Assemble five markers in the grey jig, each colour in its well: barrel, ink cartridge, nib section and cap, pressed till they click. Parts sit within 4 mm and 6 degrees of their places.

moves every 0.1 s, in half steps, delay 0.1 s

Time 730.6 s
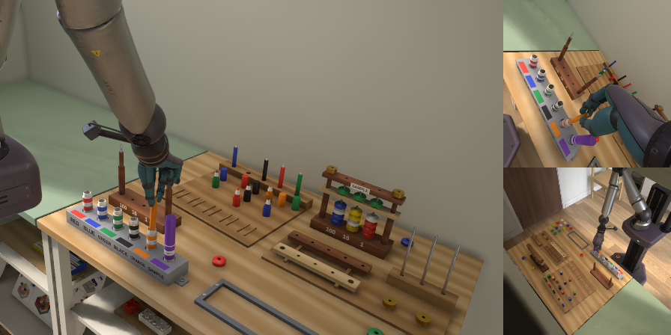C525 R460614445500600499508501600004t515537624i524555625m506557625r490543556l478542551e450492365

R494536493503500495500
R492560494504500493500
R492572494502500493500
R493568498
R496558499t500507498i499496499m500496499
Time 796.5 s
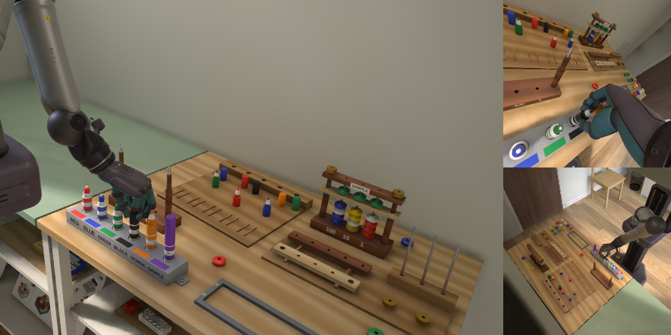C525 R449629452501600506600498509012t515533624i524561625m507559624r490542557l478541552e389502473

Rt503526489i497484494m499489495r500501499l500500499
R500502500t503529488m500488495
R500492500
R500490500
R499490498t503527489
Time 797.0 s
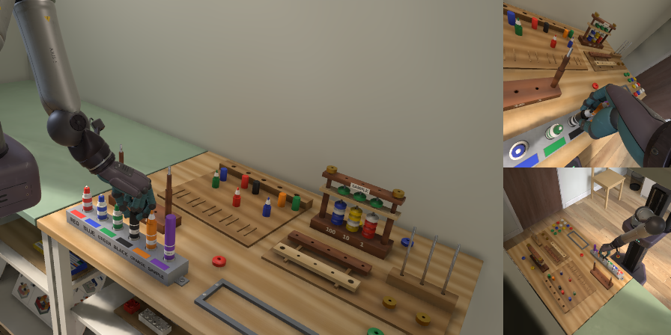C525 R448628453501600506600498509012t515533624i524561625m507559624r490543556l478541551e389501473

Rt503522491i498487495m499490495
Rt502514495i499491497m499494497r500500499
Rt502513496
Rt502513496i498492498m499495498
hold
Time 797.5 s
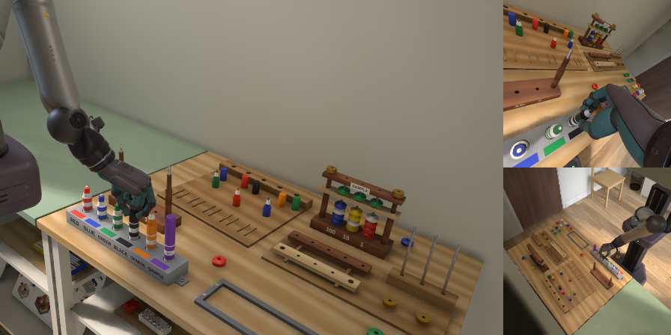C525 R448627453501600505600498509013t515532624i524561626m506559624r490543555l478541551e388500472

Rt502515495
Rt502516495i498491497m500494498
hold
R501502498t502517495i499490496m500494497
R501504498t501509497i499494498m500497498
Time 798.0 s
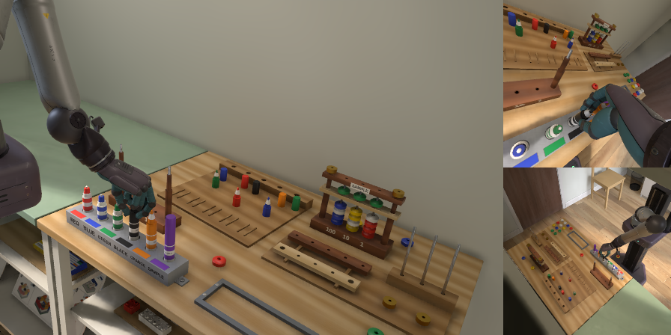C525 R448627453501600505600498509013t515532624i524561626m506559625r490543555l478541551e388500472

Rt500501500i500499500m499500500
Rt500498500i499502500m500502500
Rt500496500i500504500m500504500
Rt500496500i500505500m500505500
Ri500504500
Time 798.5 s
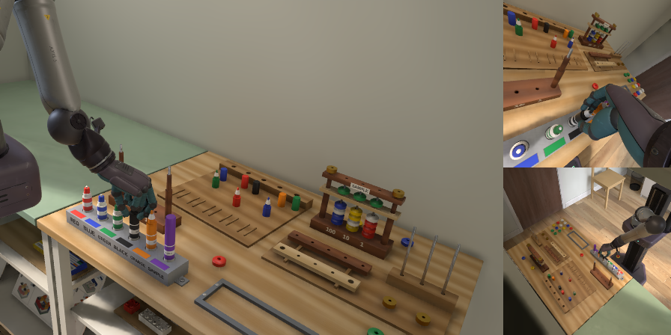C525 R449628453501600505600499509021t515528624i524565626m506563624r490543555l478541551e389501472

Rt500499500i500503500m500503501r500498504l501499504
Rm500502500r500499503l500499503
R499486498t500496500i500504499m500505500r500498507l501498506
R499456498m500505500r500499504l500499503
R503422505i500502500
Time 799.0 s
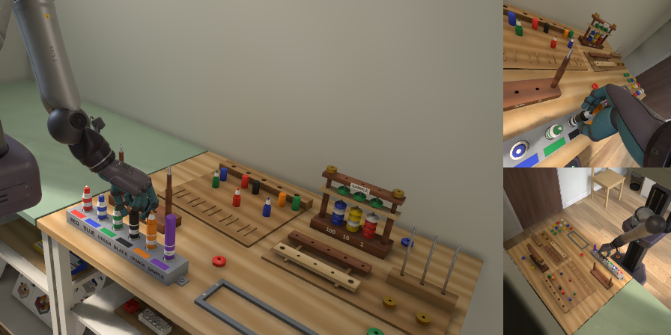C525 R448626453501600505600498509030t515524624i524570625m506569625r490541562l478539556e388499471

R510392516500498500500r500500502l500500502
R522388542498496501500r500500502l501500502
R534402572498494501500r500500502
R545426600498494501500r500500502l501500502
R555450620498494501500r500500502
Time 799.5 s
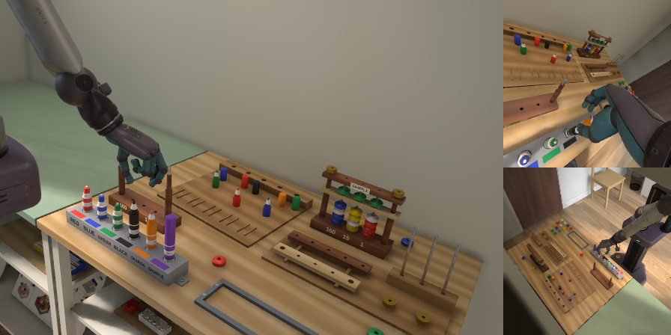C525 R453607462501600505599499512033t515523624i524571626m506571625r490540565l479539559e379482453

R561472629498492501500
R564490632498492501500
R564504632498492499500
R564514632498494499500
R562524631498494501500
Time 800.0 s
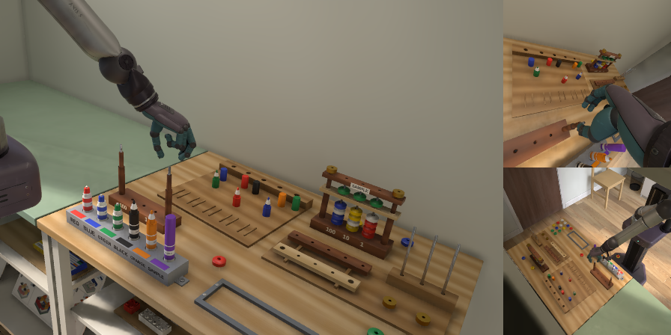C525 R465605489501600502599499517033t515523624i524571626m506571625r490541566l479539560e382488461

R561532629500494500500
R561542627500492500500
R560552623500492500500
R557562619500492500500
R553572614500494500500
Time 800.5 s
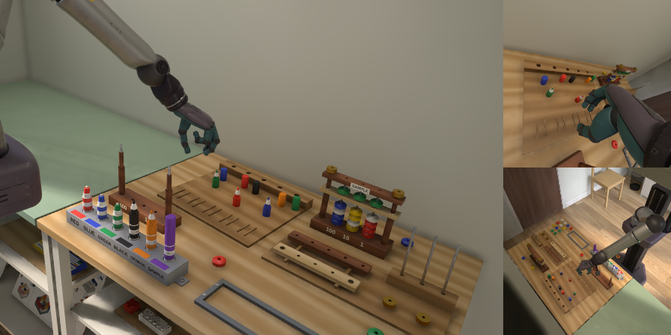C525 R478613514500600501598500521033t515523624i524571626m506571625r490541566l479539560e392503474

R552580608500494500500
R547586599500494500500
R541582582500494500500
R531570562
R519552540500496500500
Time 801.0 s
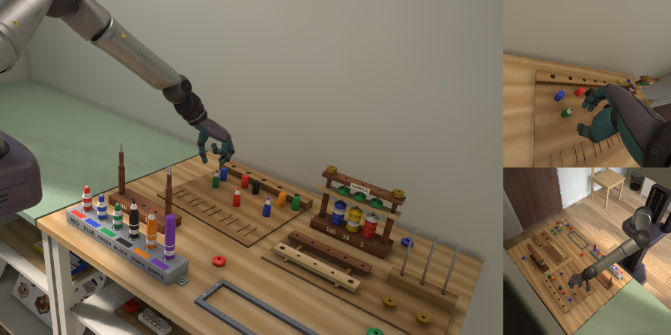C525 R487629533500600500597500525033t515523624i524571626m506571625r490541566l479539560e402524484

R510530522
hold
hold
hold
hold
R501510498
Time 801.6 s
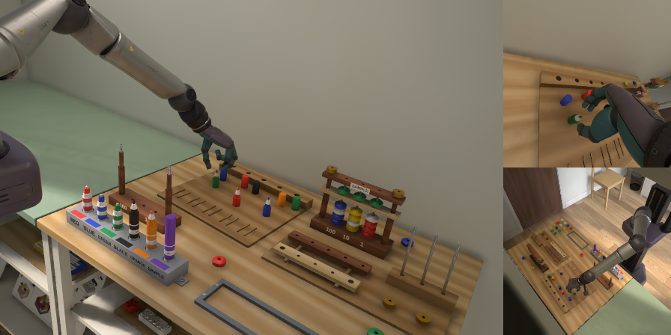C525 R488633536500600500596500526033t515523624i524571626m506571625r490541566l479539560e404529485

R502522499
R502544499
R502556499t500504500i500494500m500496500
R501556498
R499544498t500504500i500494500m500496500
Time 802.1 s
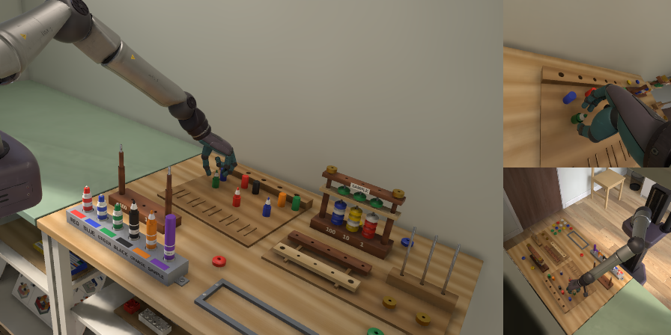C525 R488641537500600500596500526026t515526624i524566626m506568625r490541566l479539560e405536486

R499526496t500503500m500496500
Rt500503500i500498500m500496500
Rt500501500m500499500
Rt501507499i499494499m500497499r500500499l500500499
R501498498t500503500i500498500m500497500r500499500l500499500
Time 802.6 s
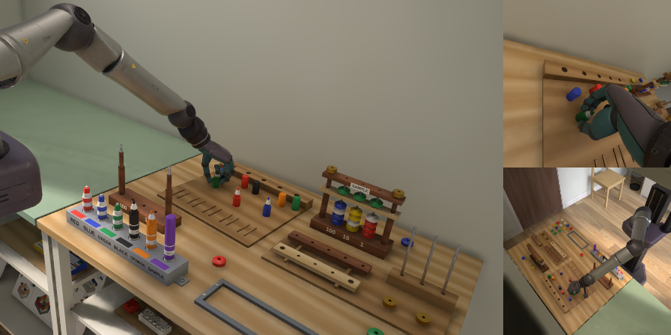C525 R488645537500600500596500526018t515530624i524562625m506564625r490541566l479539560e405538486

Rt501510497i499494498m500495498r500500499l500500499
Rt502521492i498489496m500491496r500500497l500500498
R499494498t502523491i498488495m500491495l501500497
R496472493t502520493i498488496m500491497r500500497l501501497
R492442486501502498500r500500497
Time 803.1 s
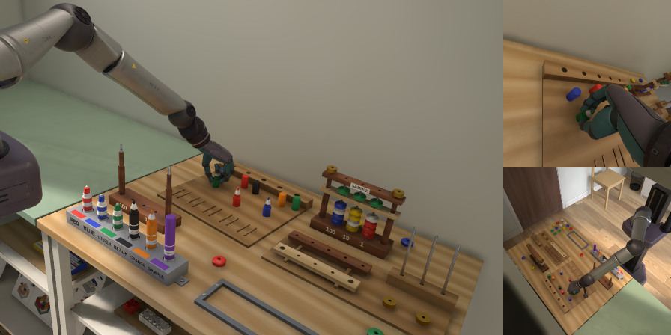C525 R488644537500600500596500526013t515533623i524560625m506561624r490540562l479539557e405538486

R478416464501504498500t502518494i498489496m499491497l501501498
R464402443500506500500t502517495i498490497m499492497r500500497l500500498
R451402424500506500500t502514495i499491497m499494497l500500498
R443406412500506500500t502513496r500501497l500500498
R437414403500506500500l500501498
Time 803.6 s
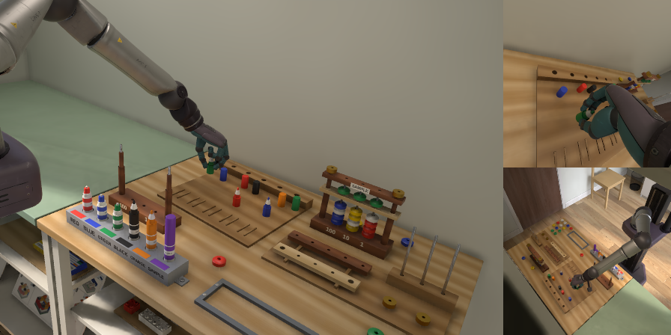C525 R481627526501600501597499523013t515533624i524560625m505561624r490540559l479540553e396519482

R433420398500506500500t501514496
R430428394500506500500r499501499l500501499
R429434390500506500500
R427442389500508500500
R426450387t502513496i498493498m501495499r500501499l500501499
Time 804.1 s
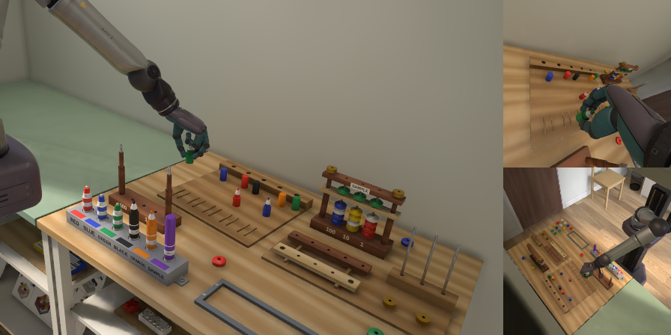C525 R467612506501600501598499519012t515533624i524560625m505560624r490542557l478541552e382500471

R424460386501508502500t502512496
R423470382r500501499
R422482380500508500500t502511497m500495498
R422498380500506500500t501509498i499493498m500496498
R423518382500506500500i499494498
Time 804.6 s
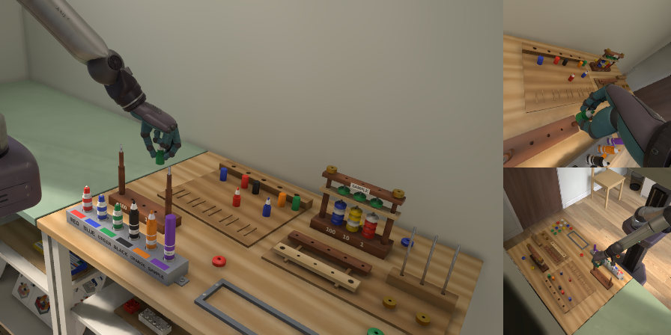C525 R452607483501600502599499514013t515532624i524560625m506561625r490543556l478542551e368490458

R426536387500506500500t501508497m500497498
R433552396500506500500t501505499i499497499m500499500
R442562408500506500500t501504499r500500501l501499501
R454562429500506500500t501507498i499496498m500498499
R470552448t501508498
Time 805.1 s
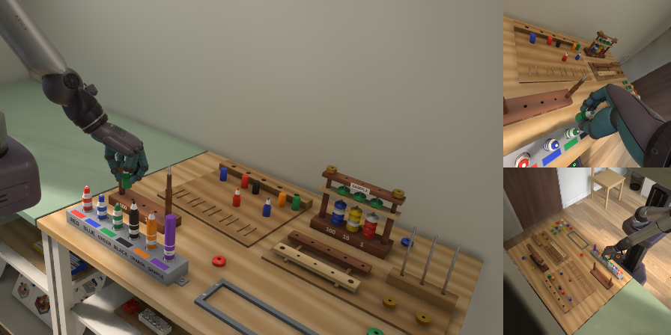C525 R439616464502600502599498510014t515531624i524560625m507561625r490543557l478541552e361493458

R484534469r500501499l500500499
Rt501509497i499494498m500496498
Rt502512496i498493498m499495498
hold
R499500498t502513496i498492498m500494498
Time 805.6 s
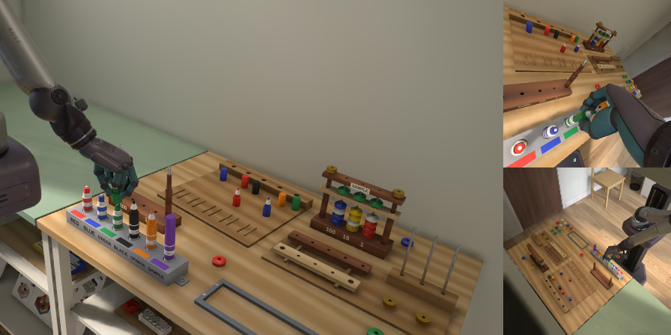C525 R437621460502600502600498509013t516533624i524561625m506561624r490543556l478541551e361496461

Rt502514496i498491497
hold
Rt501513496
R499500498i499492497
R500500500t501512496m500495498
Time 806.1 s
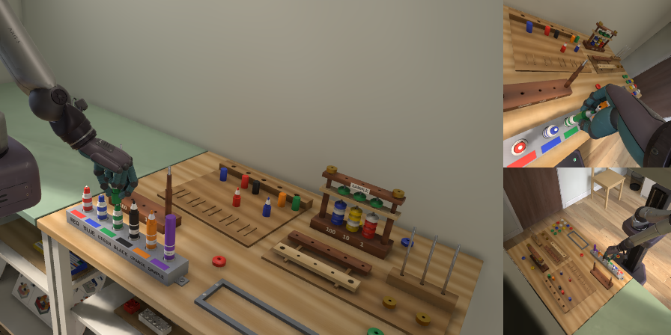C525 R436621461501600502600498509013t516532624i523560625m506561624r490543556l478541551e361496461

Rt501511497i499493498
hold
Rm499496498
hold
Rt501510497i499494498
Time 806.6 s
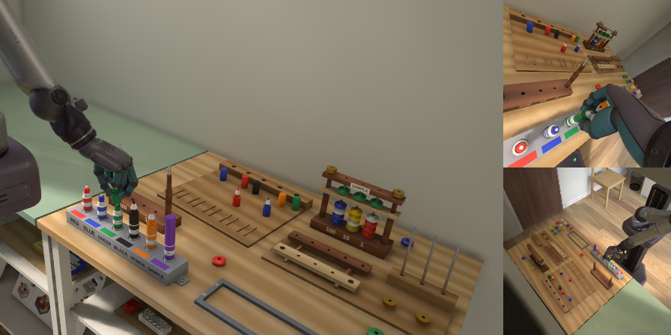C525 R436621461501600502600498509013t515532624i524560625m506561624r490543556l478541551e360496461

R501502498
R503506497498500501500
R504514499
R504524499
R501530498
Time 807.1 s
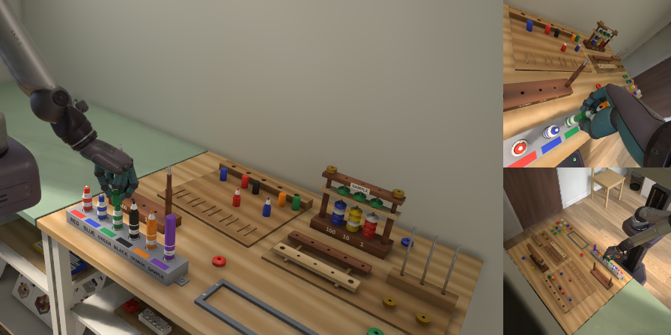C525 R437623461501600501600499509013t515532624i524560625m506561624r490543556l478541551e361498463

R501532498e503532528
R499528498t502516495i498491497m500494498e500532523
R499524498t503521492i497488496m500491497
R499522496m500491496
R501522498t503522492i498486495m500490496
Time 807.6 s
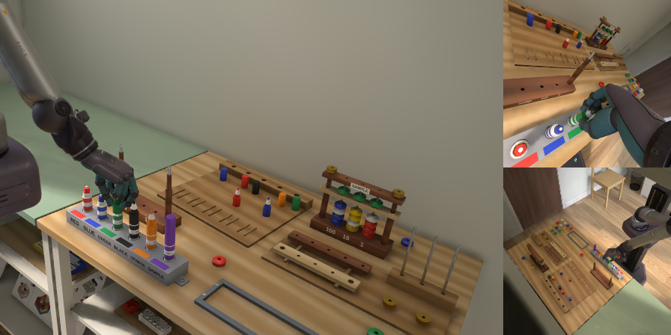C525 R437628461501600501600499509012t516533623i523560625m506560625r490543556l478541551e362504467

R501518498t502521493i498486495
R499516498t502524491i497485495m500489496
R499508498t502526489i497486495m500488495
R499498498t503528488i497485494
R499492498t502527489
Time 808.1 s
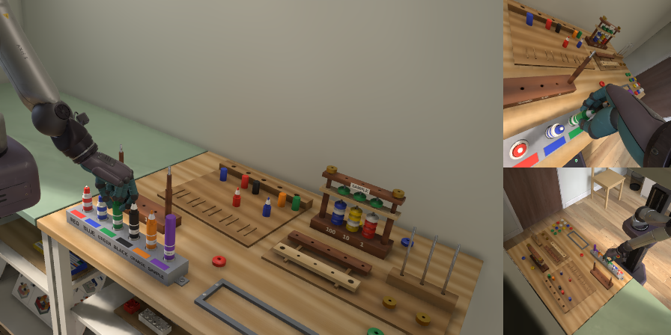C525 R437629461502600501600498509011t516533623i524559625m506560624r490543556l478541551e362504468

R499490498t502525490i497486495
R501490498t503524491i497487495m500488495
Rt503517494i498491496m500492496l500501500
Rt502513496i498492497m500493497
Rt502511497i498493498m500494498
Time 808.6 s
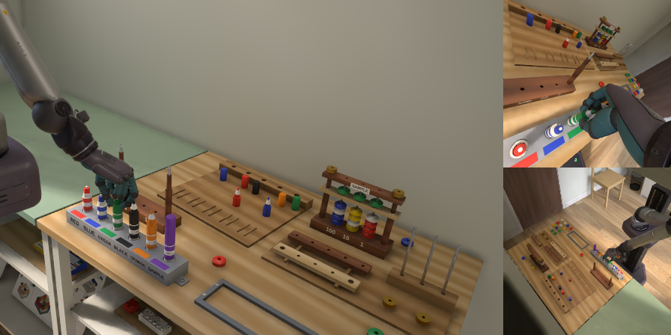C525 R437627461501600501600499509012t515533624i525560625m506560625r490543556l478542551e362503467

hold
Rt502512496m500494497
Rt502513496
R499500498t502512496
R499502498t502513496i498492497
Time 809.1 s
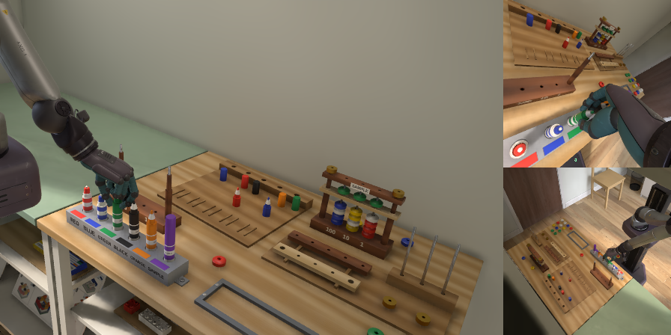C525 R437627461501600501600499509013t516532624i524560626m506560625r490543556l478542551e362503467

R499504498t501511497i498494498m500495498
R501504498t500504499i499498499m500498499
Rt500499500i500501500m500501500
Rt500497500i500503500m500503500
Rt500495500i500505500m500505500
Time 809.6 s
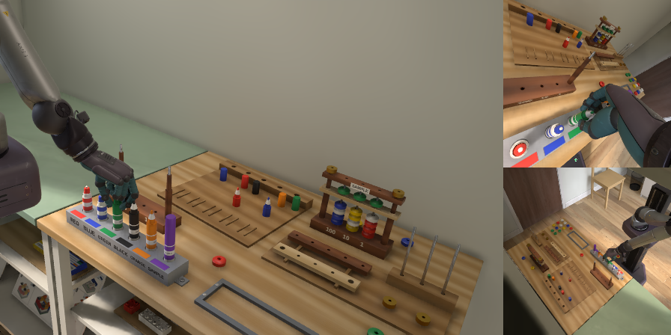C525 R437628461501600501600499509016t516530624i524562626m506562625r490543556l478542551e362504467

R499500498t500494500i500507500m500506500r500498503l501498503
Rt499497500i500505500r500499503l501497505
Ri500502500r500498506l500499503
R501494498t499497500i500503499m500504500r500499503l501498503
R501470498i500503500l501499504
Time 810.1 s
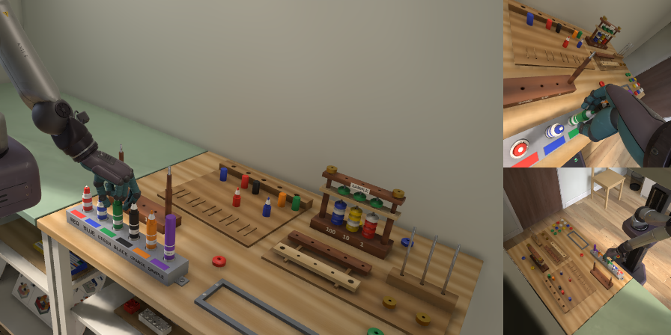C525 R437628461501600501600499509028t515525624i524568625m506568625r490541561l478540555e362504467

R504440499r500500502
R513408503t500499500l500501503
R528392511r500500502l500500502
R556396524r500500502l500500501
R585414538498500501500r500500502
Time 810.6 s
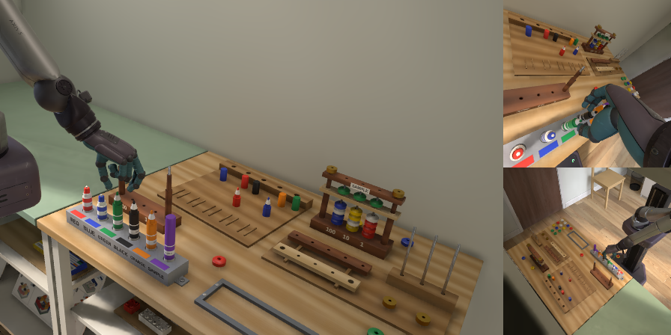C525 R440612463501600501600499509033t515523624i524571626m506571625r490541564l479539559e361490454

R608438548
R622460554r500499501
R629478557r500499501
R629490557
R629502557
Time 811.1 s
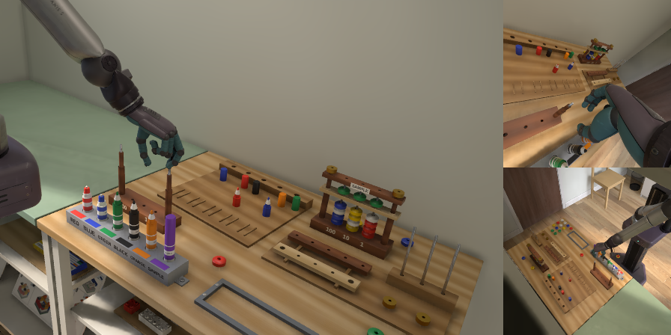C525 R463604473501600500600499509033t515523624i524571626m506571625r490540566l479539559e379485457

R629510557
R629518557
R627526557
R627534555
R622540554
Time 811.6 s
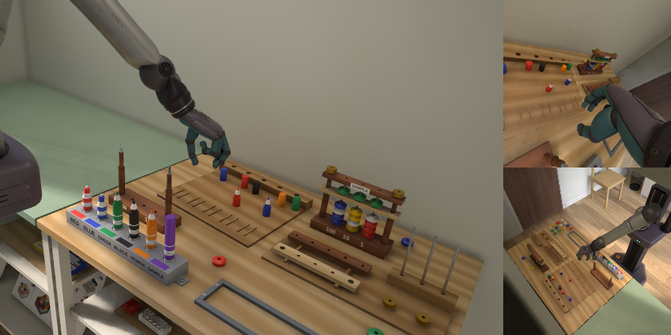C525 R489608485501600500600499509033t515523624i524571626m506571625r490540566l479539559e402492466

R620550553501500502500
R617556552
R613566551
R608572548
R599578544
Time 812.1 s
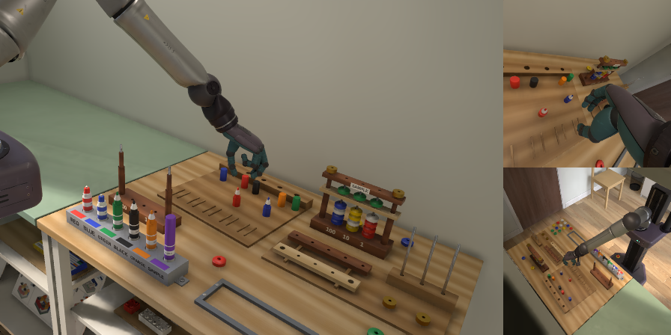C525 R512619496500600499600501509033t515523624i524571626m506571625r490540566l479539559e422508472

R587580539
R568570530
R549556522
R528534511
R514516505
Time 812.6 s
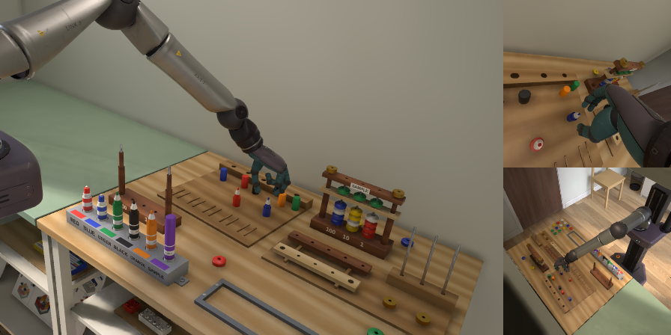C525 R526633502500600500600500509033t515523624i524571626m506571625r490540566l479539559e434524474

hold
hold
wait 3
R499510498
R501524498
R501546498
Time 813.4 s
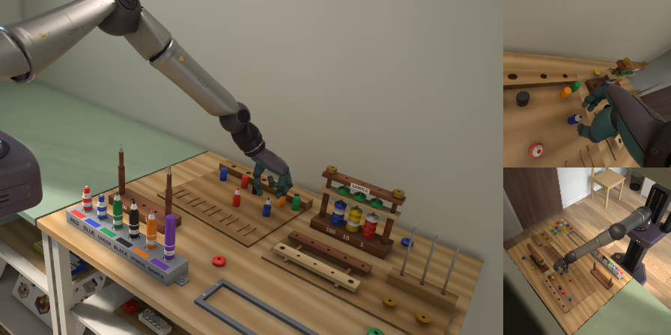C525 R526634502500600500600500509033t515523624i524571626m506571625r490540566l479539559e435526474

R501558498t500504501i500494500m500496501
R499556498
R499544498t500505500i499494500m500495500
R499526498i499498500
Rt501511497i499494498m500495498r500500499l500500499
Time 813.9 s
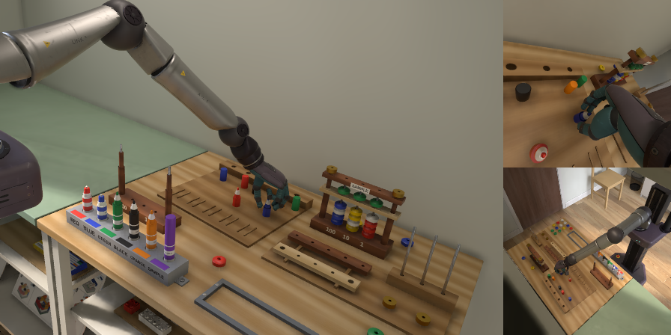C525 R526644502500600500600500509023t515527625i524565626m506566625r490540566l479539559e436534475

Rt500503500i500498500m500497500r500500501l501500500
Rt501508498i500495499m500496499r500500499l500500499
Rt502519494i499489497m500492497r500500497l500501498
R499500498500502500500t504531486i498484493m499487493l501500497
Rt503527488i497485494m499488494r500500497l501501497
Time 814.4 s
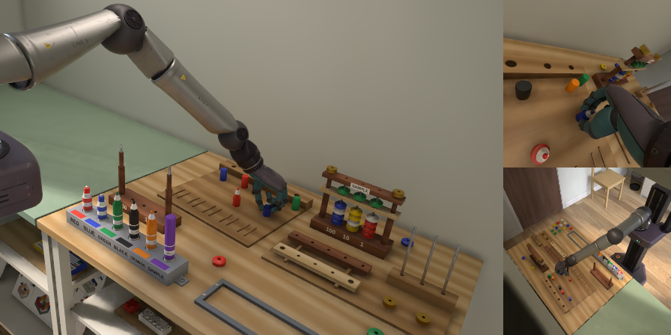C525 R526645502500600500600500509013t515534623i524562625m506562624r490540564l478539558e436535476

R497494497t502521492i497487496m499490496r500500497
R488474493t502518493l500500498
R474450488502498499500t502517494i498487496m500491497r500500497l500500498
R449424480502496499500t502515494i498488496m501492497l500500498
R427410474500494500500t501513496i499490497m501494498r500501497l500501498
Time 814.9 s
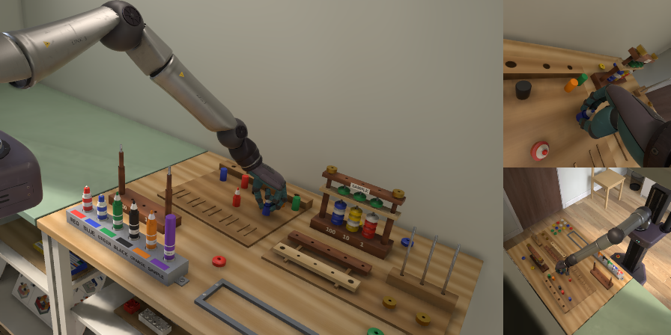C525 R524641502500600500600500509012t515534623i524561625m505561624r490540560l479540554e433528475

R409406468500494500500t501511496i499491497m500495498l500501498
R400406467500494500500
R395408464t501513496r499501499l500501499
R395408462500494500500t502515496i498491497m500494498l500501499
R392412460t502518494i498490496m500492497
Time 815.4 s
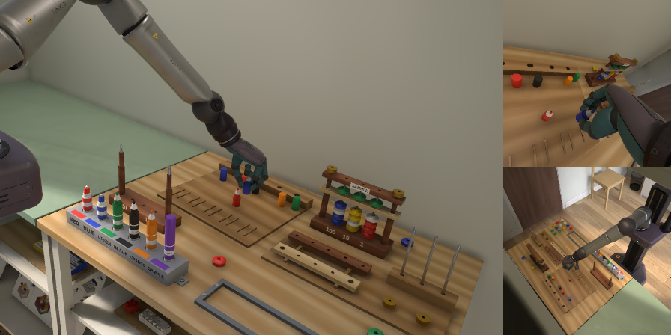C525 R506622496501600501599499513013t515533623i524561625m506561624r490541557l478541552e418505472

R390416461501494502500r500501499
R388420460t502517494i498489496
R386424460501494502500t502516495i498490497m500493497r500502499
R383430459500494500500
R381436457500494500500t502515495
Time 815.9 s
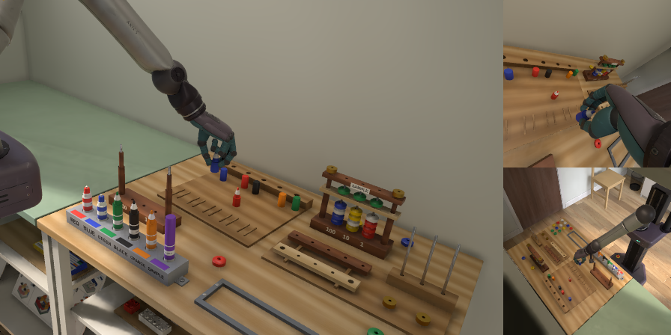C525 R484606489501600501599499516012t515533624i525561625m506561624r490543556l478542551e398488462

R376446454t502514496i498491497m500494498
R374456453500496500500t502513496m500495498
R371472452500494500500t502512496i498492497
R369490452t502511497i498493498m500496499
R372512453501494502500t502510497
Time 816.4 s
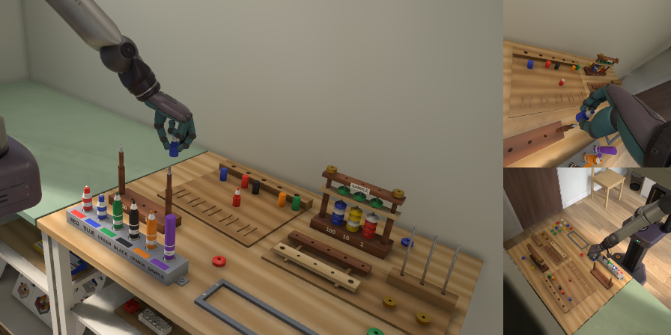C525 R459597480501600502598498520013t515533624i524560625m506561625r490543556l478542551e373481450

R374534455501494502500
R383558457t501510497
R394578460498494501500t500506498i499495498m500499499
R408590466500494500500r500500501
R424594471t500505499i499495499r500499501l501500501
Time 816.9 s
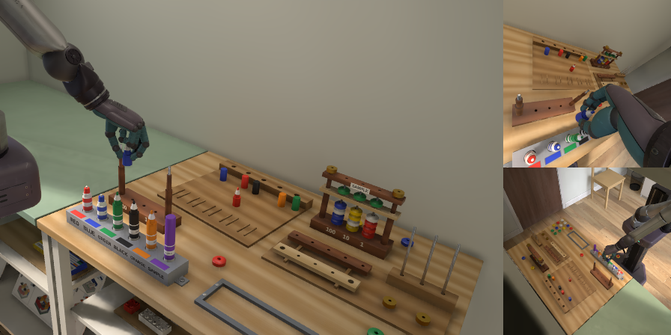C525 R435606472501600502597499524014t515532624i524561625m506561625r490543556l478542551e355487447

R442584476500496500500t501508498i499494498m500497499
R458568482t502513496i498491497m500495498
R476544488t502516495i498491497m500494498
Rt502515495r500501499l500500499
Rt502512497i498493498m500496499
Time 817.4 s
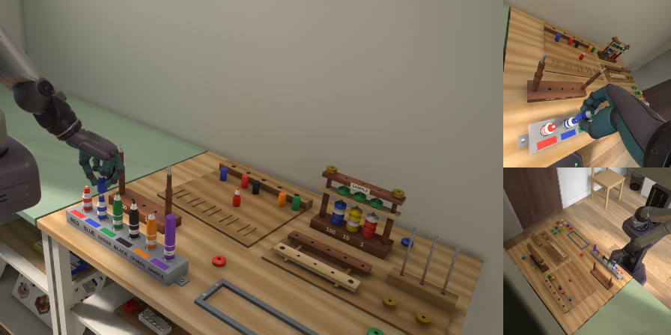C525 R425620469501600501597498526013t515533624i524560625m506561624r490542557l479542552e349497453

Rt501510497m500497499
Rt501509498i499493498
Rt501508498i499493498m500497499
R500500500t501507498i499494498m500498499
R500504500
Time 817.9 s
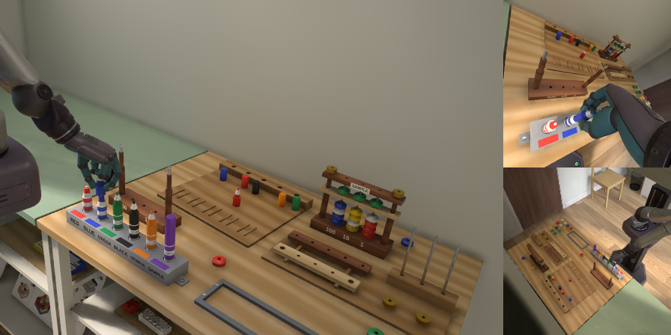C525 R425621468501600501597499526014t515532624i524561625m506561625r490543556l478542551e349497453

R502512501501498498500t501506498i499495498m500499499
R502522499r500500501l500500501
R502528499t501508498
R501532498500500500500t501511497i499493498m500497499e497534526
R501530498t502518494i498490497m500493498
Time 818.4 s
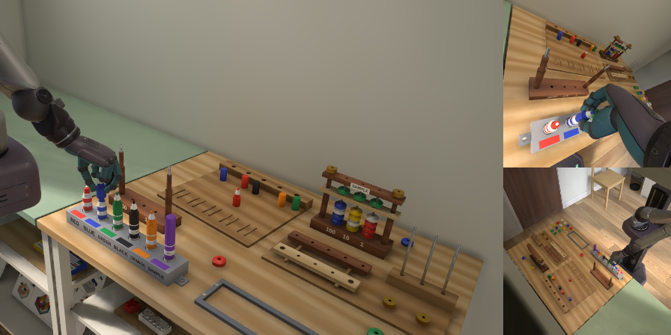C525 R425624469502600502596497527014t515532624i524561625m506561624r490543557l478542552e349502457

R501526496t503525490i498486495m500490496
R499522498t503524491m500490496r500500499
R501520498t503523492l500500499
R499518498t502521492
R499516498t503523491i496486495
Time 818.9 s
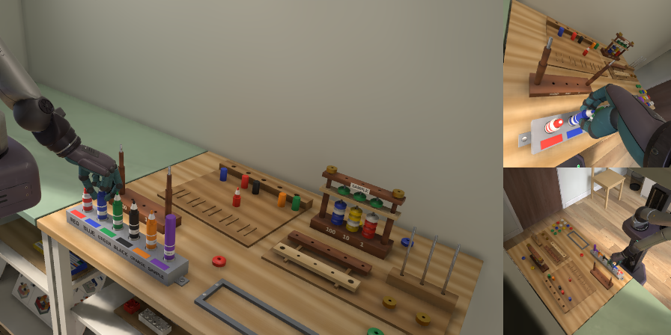C525 R425629469502600502596497526012t515534624i525560625m506561624r490543556l478542551e348506460

R499508498t503525490i496485494m500489495
R500496500t503527489i497486495m499488495
R500490500
R500488500
Rt503525490
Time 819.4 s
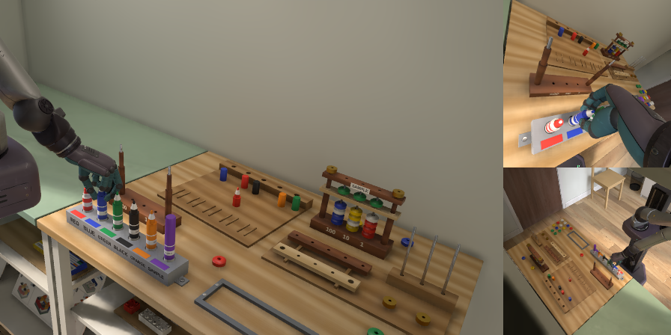C525 R425628469502600502596498526011t515535624i524561625m505561625r490543556l478542551e348505459

Rt502517494i498489496m501491496r499500499
R501496498t502514495i498491497m501493497
Rt502513495
Rt501513496m500494498
hold
